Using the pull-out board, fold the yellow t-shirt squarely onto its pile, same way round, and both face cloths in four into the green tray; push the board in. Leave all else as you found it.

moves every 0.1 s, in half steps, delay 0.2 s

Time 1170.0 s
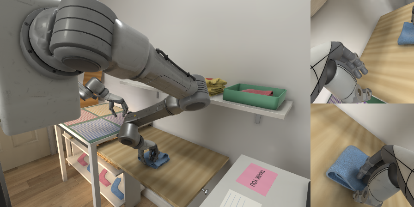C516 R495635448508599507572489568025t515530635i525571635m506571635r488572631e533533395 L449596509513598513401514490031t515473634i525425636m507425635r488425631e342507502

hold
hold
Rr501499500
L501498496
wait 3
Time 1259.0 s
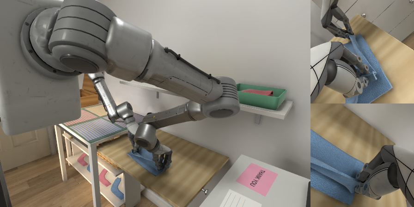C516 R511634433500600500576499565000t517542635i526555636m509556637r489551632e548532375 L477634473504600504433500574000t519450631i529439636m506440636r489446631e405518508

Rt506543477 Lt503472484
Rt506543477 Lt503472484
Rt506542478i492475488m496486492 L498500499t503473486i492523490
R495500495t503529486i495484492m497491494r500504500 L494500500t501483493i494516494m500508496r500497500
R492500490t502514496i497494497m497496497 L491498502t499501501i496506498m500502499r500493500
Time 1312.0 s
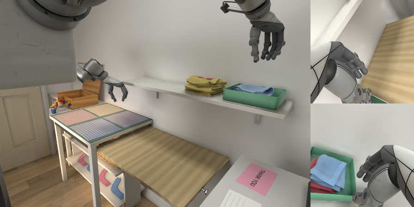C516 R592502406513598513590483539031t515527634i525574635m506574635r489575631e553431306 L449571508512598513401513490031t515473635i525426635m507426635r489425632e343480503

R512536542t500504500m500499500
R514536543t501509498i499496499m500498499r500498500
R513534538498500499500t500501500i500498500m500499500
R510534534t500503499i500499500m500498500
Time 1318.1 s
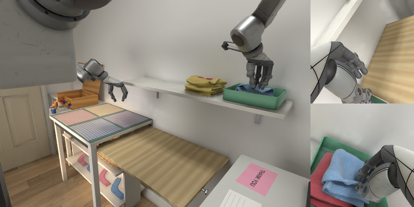C516 R603531426510599508588487546000t518545633i525562635m506559634r489556631e562443334 L449571508512598513401513490031t515473635i525426635m507426635r489425632e343480503

R509496490497494503500t501515494
R509498490497494503500t501515494
R509496490498494501500t501515494
R507498489499496502500t501515494
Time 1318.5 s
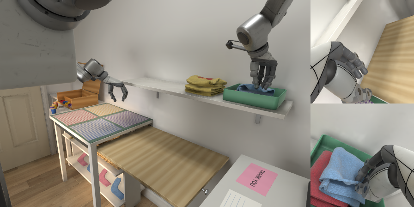C516 R605531424508599507586490550000t518545633i525562635m506559634r489556631e561442332 L449571508512598513401513490031t515473635i525426635m507426635r489425632e343480503

Rt501515494
Rt501515494
Rt501515494
Rt501515494
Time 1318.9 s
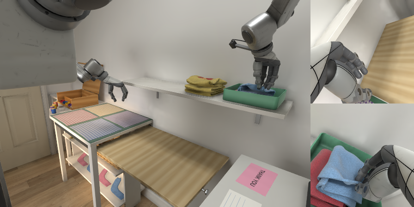C516 R607531423507600506585491552000t518545633i525562635m506559634r489556631e561442331 L449571508512598513401513490031t515473635i525426635m507426635r489425632e343480503

R499502498t501515494
R499508496500498500500t501515494
R499512496t501515494
R501514496500496500500t501515494
R499510496t501513495i498491497m500496499r500501500
R498504493t500505498i499495499m500499500r500504500
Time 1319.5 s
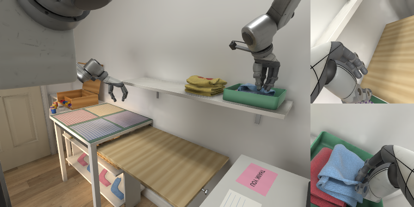C516 R607532422507600506585491553000t518545633i525562635m506559634r489556631e562443331 L449571508512598513401513490031t515473635i525426635m507426635r489425632e343480503

R494500492t499495501i500501500m500505501r500508500
R490498491t498491502i500503501m500507501r500508500
R487496493m501506501
R486494492t499493501i500504500m501504500r500504500
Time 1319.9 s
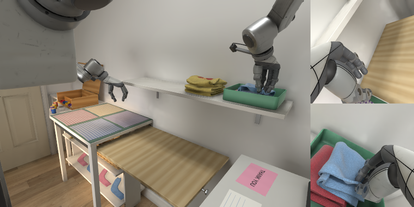C516 R607534422507600506584491554002t517543633i525562635m506560635r489561631e562444330 L449571508512598513401513490031t515473635i525426635m507426635r489425632e343480503

R486494490t500497500m500502500
R488496491t500497500i500504500m500503500r500504500
R488496491t500499500i500502500m500501500r500502500
R487496493t500497500i500503500m500503500r500503500
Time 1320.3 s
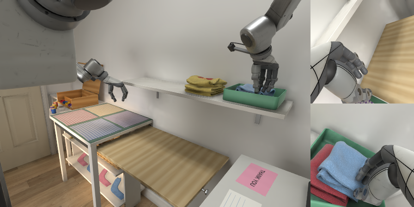C516 R604533420507600506584491554017t516534635i525566635m507567635r489567631e561443329 L449571508512598513401513490031t515473635i525426635m507426635r489425632e343480503

R487490493
R491482494
R495474495
R495472497
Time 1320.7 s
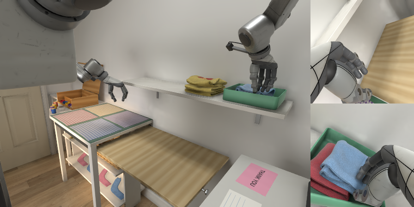C516 R602533419507600506584491554023t515531635i525570635m507570635r489571631e561442327 L449571508512598513401513490031t515473635i525426635m507426635r489425632e343480503

R489464493500502500500t500499500i500501500m500501500r500501500
R483450487502504499500
R478442480505506497500i500501500r500501500
R475442477505508497500
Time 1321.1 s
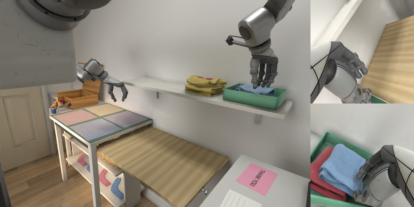C516 R601527418507600506584491553024t515531634i525571635m507571635r489571631e560440324 L449571508512598513401513490031t515473635i525426635m507426635r489425632e343480503

R477448476502508499500
R477454476502506499500
R477462476504506499500t500499500i500501500m500501500r500501500e488482476
R478464474505506497500
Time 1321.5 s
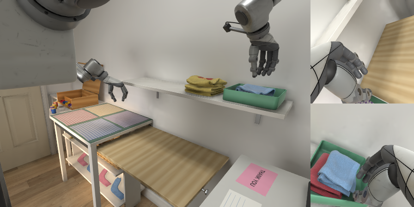C516 R597515414509599509586488549026t515530634i525572635m507571635r489572631e557435317 L449571508512598513401513490031t515473635i525426635m507426635r489425632e343480503

R478466474503506497500
R476468471502506499500
R481474478502506499500
R491486487
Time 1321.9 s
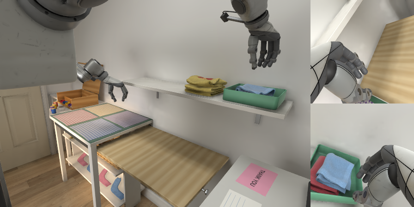C516 R592508410512599512588484545027t515529634i525572635m507572635r489573631e554432310 L449571508512598513401513490031t515473635i525426635m507426635r489425632e343480503

R497496497500500500500
R500500500
hold
R494498492t500499500i500501500m500501500r500501500 L510496484500502500500t500499500i500501500m500501500r500501500
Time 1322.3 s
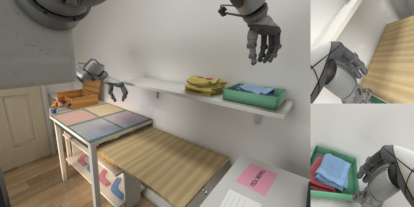C516 R590505407513598513589483542027t515529634i525572635m507572635r489573631e553431307 L449571508512598513401513490031t515473635i525426635m507426635r489425632e343480503

R484496481 L529492458500504500500
R477496476t500499500m500501500 L547490438499504502500t500497500r500502500
R476498473t500499500 L553488431499504502500t500499500i500501500m500501500
R478498474t500499500i500501500m500501500r500501500 L556488434499506502500t500498500r500502500
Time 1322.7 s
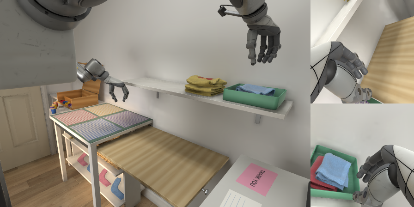C516 R589505406512598512589483542029t515529634i525573635m507573635r489574631e553431305 L452571505512598513401513492030t515472635i525426635m507426635r489425631e345481504

R477498476t500499500 L554488434t501494498i500503499m500502499e567514519
R475498475t500498500i500501500m500501500r500501500 L554488435498504501500t500498500i500501500m500502500r500502500e570514518
R475498475r500501500 L554488435498506501500t500497499i500501500m500501500
R475496475i500501500m500501500r500501500 L552490433499506502500t501489497i500506499m500503499r500502500
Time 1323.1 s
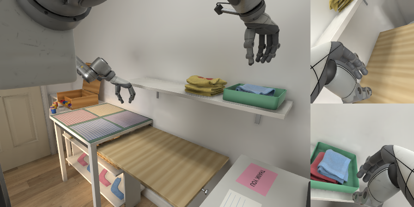C516 R585505401513598513589483542030t515528634i525574635m507574635r489575631e551432300 L463569491511599512401512495025t515469634i525428635m507428635r489428631e357484508

R475496475 L552488433499504502500t500501500i500502500m500502500
R475498475t500499500i500501500m500501500r500501500 L552488433499504502500t499502500m500501500r500502500
R475498475 L554488434499506502500t500492498i499504499m500503499e581514505
R475498475t500499500i500501500m500501500r500501500 L554488435500506500500t500501501i500501500m500502500r500502500e584512501
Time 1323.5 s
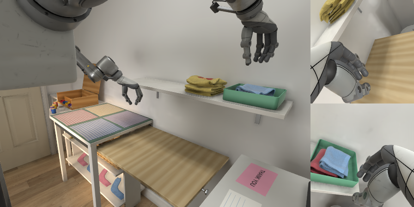C516 R580504396513598513589483542033t515526634i525575635m507575636r489576631e548433295 L475567478510599511401510498014t517462632i525432635m506430635r489430631e371488510

R475498475 L552488435500504500500t499498500i500502500m500501500
R475498475t500499500i500501500m500501500r500501500 L552490435498504501500t500490497i500507498m500504499r500502500
R475496477t500499500i500501500m500501500 L552488435498506501500t500502501i501500501m500501501
R475496477t500499500i500501500m500501500r500501500 L551488437499506502500t499503501i500499501m500499501r500502500e586508485
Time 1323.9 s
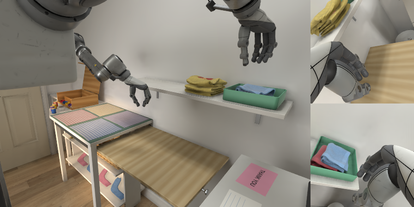C516 R575504391512598513589483542035t514525634i525576635m507576636r489577632e546434289 L486565464509599510400509501014t516463633i524433635m506432635r489432631e388492510

R473496476t500499500i500501500 L551488437t500493498i499504499m500502499e587504483
R473496476t500498500i500501500m500501500r500501500 L552488435499504502500t500502501i500501500m500502500r500502500
R475496477i500501500 L552490433498506501500t500496499i500503499m500502499
R480496480t500499500 L540490448t499507502i501497501m500499501
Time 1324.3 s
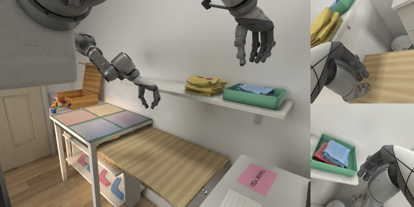C516 R571504386513598513589483542037t514524634i525577635m507577636r489578632e543435284 L498563451508599509400508505008t517459633i524437635m506434635r489434631e405494507

L517494473t499501500i500499500m500500501
R492498498 Lt500490497i499505499m500503500
Lt500502501i500499501m500501500
Lt499498500i500501500m500502499
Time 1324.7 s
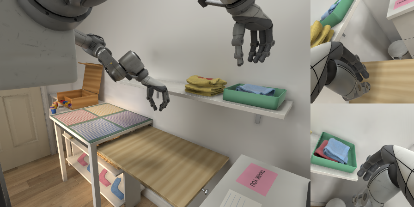C516 R568504382512598513589483542039t514523634i525578635m507578636r489579632e541436280 L506561440507599508400506507008t517461633i525437635m507435635r489435631e418495503

Lt499508502i501497501m500499500
hold
L498498501m500499501
hold
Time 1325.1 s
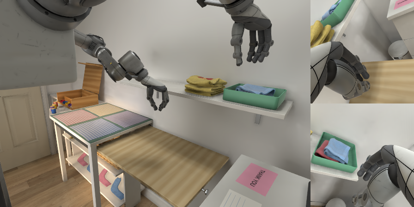C516 R567504383512598513589483542039t514523634i525578635m507578636r489579632e541436280 L506561441507599508400507507005t517458633i524438635m506437635r489435631e418495503

hold
hold
R496500501 L498502501
R496510499e502508507 L498510499e504506501
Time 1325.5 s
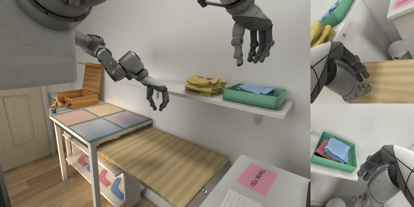C516 R567504382512598513589484542039t514523634i525578635m507578636r489579632e541436280 L506561441507599508400507507010t516463634i525437635m507436636r489435631e417495503

R496524499e503522505 L496524499e504520501
R498536499e503536505 L496538499e502536501
R498546501e504542507 L498548501e501548498
R498552501e506544508 L498554501e501554498
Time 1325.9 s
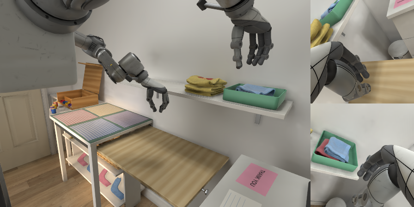C516 R567507382512598513589483542039t514523634i525578635m507578636r489579632e541438280 L506564441507599508400507507010t516463634i525437635m507436636r489435631e418497503

R496548501e505544505 L496548499e501550498
R494542498e503542505 L496542499e501544498
R496536499e501540502 L496536499e502540501
R496540499e503542505 L496542499e502542501
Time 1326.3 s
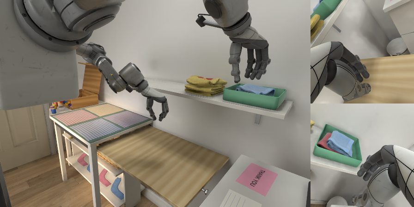C516 R568517383512598512589484542039t514523634i525578635m507578636r489579632e541447281 L506575441507599508400507507010t516463634i525437635m507436636r489435631e417508503

R496542501e503544505 L496544499e502544501
R496544499e503544505 L498544499e500546500
R498540499e503542505 L498540501e500544500
R496540499e503542505 L498540501e500542500
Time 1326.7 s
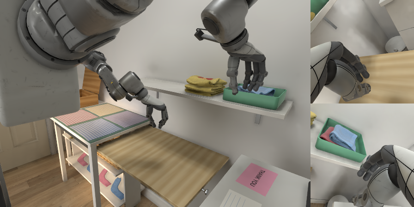C516 R567526382512598513589483542039t514523634i525578635m507578636r489579632e541456281 L506584441507599508400507507010t516463634i525437635m507436636r489435631e417517503

R496540501e503542505 L496542499e502542501
R496542501e503544505 L496542499e502544501
R498536499e501546502 L498538499e502540501
R498526499e500540500 L498528501e503530503
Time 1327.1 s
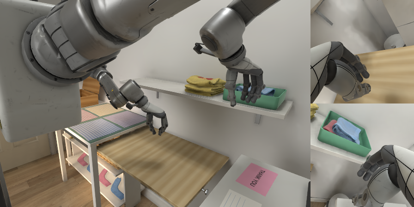C516 R567535382512598513589484542039t514523634i525578635m507578636r489579632e541465281 L506593441507599508400507507010t516463634i525437635m507436636r489435631e417526503

R496512499e499522502 L498512499e504516501
hold
hold
hold
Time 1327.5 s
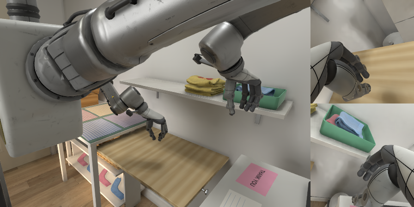C516 R567541383512598513589484542039t514523634i525578635m507578636r489579632e540473280 L506599441507599508400507507010t516463634i525437635m507436636r489435631e418532504

hold
L521514476499502502500m500501500r500501500
L542526449498502501500t500498500i500501500r500502500
L556532436497502503500t501489497i499506498m500503498
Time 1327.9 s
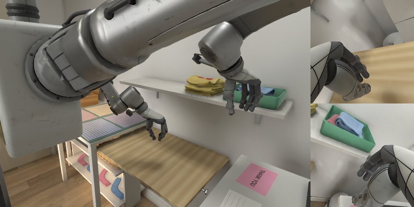C516 R567541382512598513589483542039t514523634i525578635m507578636r489579632e540473280 L506599441507599508400507507010t516463634i525437635m507436636r489435631e418532504

L556532436497502503500t500498500i500502500m500502500r500502500e571530450
L555532438498502501500t500498500i500501500m500502500e569526448
L553532437496500501500t500492497i499505498m500503499r500502500e564526446
L553532437496500501500t500501501i500500501m500501500r500501500
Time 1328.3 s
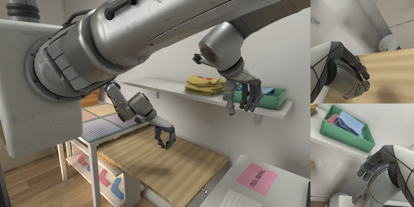C516 R568541382512598513589484542039t514523634i525578635m507578636r489579632e540473280 L516605430504600506400504509001t518457633i524440634m506439635r489438631e431538495

L553532437496502501500t500497499i500501500m500501500r500504500
L553532437498502501500t499505502i501498501m500499501r500502500
L553532437497502503500t500501501i500502500m500503500r500504500e554520434
L552532441t500500502i500503501m500504501r500503500e551518433
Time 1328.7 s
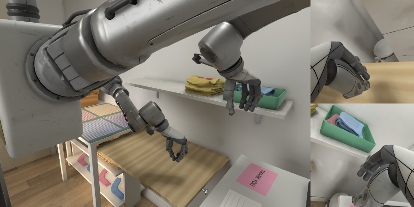C516 R567541382512598512589483542039t514523634i525578635m507578636r489579632e541473281 L528612417503600503400502509000t518456633i525441635m507440635r489440632e444544483

L549532445496500501500t500497500i500504500m500505500e542520432
L544532449t500497499m500501499e535522435
L541532455t502484494i498509496m500505497
L540532459t503471487i496516493m499508496
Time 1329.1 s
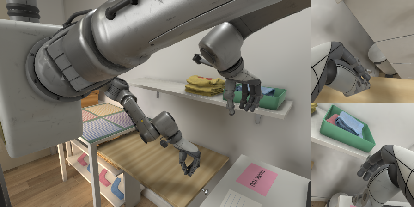C516 R567541382512598513589483542039t514523634i525578636m507578636r489579632e541473281 L539619404500600501401500510000t517456635i525443636m507444636r489444632e454548469

L537532462t504468484i496518491m499509496
L533532467t504479490i498514494m500505498
L527534474t502488495i500510496m500501500
L517536482t500498498i500505498m500499501
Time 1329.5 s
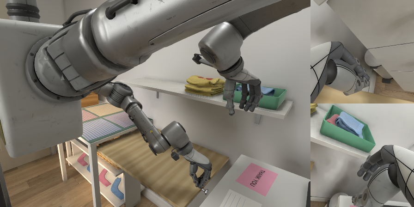C516 R567541382512598512589483542039t514523634i525578635m507578636r489579632e541473281 L548626395499600500401499510000t518451633i523443636m506448633r489444632e460552456

L509538490t500502499i501502499m500498501
L503540497m500498501e499518471
L498542499
L498542501
